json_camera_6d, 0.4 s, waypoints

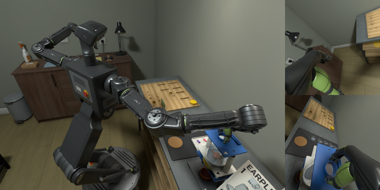R 339 171 682, 6 83 55, 16 -55 82, 38, tips 15 20 124, 24 74 125, 7 74 125, -10 43 56, -22 42 51. L -446 -392 1408, 3 84 55, -67 42 -61, 96, tips 15 12 123, 21 -106 124, 4 -106 125, -13 -107 122, -28 -104 102. Base. Camera 815, -3 -84 -55
{"right": {"position": [0.339, 0.171, 0.682], "rotation": [-0.985, -0.045, 0.168, 0.165, -0.549, 0.819], "gripper": 0.038, "thumb": [0.015, 0.020, 0.124], "index": [0.024, 0.074, 0.125], "middle": [0.007, 0.074, 0.125], "ring": [-0.010, 0.043, 0.056], "little": [-0.022, 0.042, 0.051]}, "left": {"position": [-0.446, -0.392, 1.408], "rotation": [0.742, 0.350, -0.572, -0.670, 0.421, -0.611], "gripper": 0.096, "thumb": [0.015, 0.012, 0.123], "index": [0.021, -0.106, 0.124], "middle": [0.004, -0.106, 0.125], "ring": [-0.013, -0.107, 0.122], "little": [-0.028, -0.104, 0.102]}, "base": [0.000, 0.000, 0.000]}

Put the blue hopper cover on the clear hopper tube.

{"right": {"position": [0.340, 0.173, 0.684], "rotation": [-0.985, -0.044, 0.168, 0.165, -0.550, 0.819], "gripper": 0.024, "thumb": [0.017, 0.040, 0.119], "index": [0.022, 0.063, 0.123], "middle": [0.006, 0.064, 0.123], "ring": [-0.010, 0.043, 0.056], "little": [-0.021, 0.042, 0.051]}, "left": {"position": [-0.446, -0.393, 1.408], "rotation": [0.742, 0.350, -0.572, -0.670, 0.420, -0.612], "gripper": 0.096, "thumb": [0.015, 0.012, 0.123], "index": [0.021, -0.106, 0.124], "middle": [0.004, -0.106, 0.125], "ring": [-0.013, -0.107, 0.122], "little": [-0.028, -0.104, 0.102]}, "base": [0.000, 0.000, 0.000]}
